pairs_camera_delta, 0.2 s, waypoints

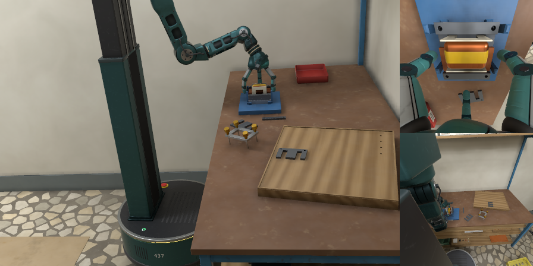R 267 -207 2057, 11 90 42, -79 -18 59, 124, tips 0 -70 152, 63 37 152, -59 34 152. Base. Camera 774, -10 -90 -42

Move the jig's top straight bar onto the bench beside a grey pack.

position x=-2 y=-22 z=+1 rotation rx=-0.2 ry=+0.5 rz=+0.1 grip=-2 thumb thumb_x=+0 thumb_y=+0 thumb_z=+0 index index_x=-2 index_y=-1 index_z=+0 middle middle_x=-1 middle_y=+1 middle_z=+0 | base forward=+0 left=+0 turn_left=+0.0
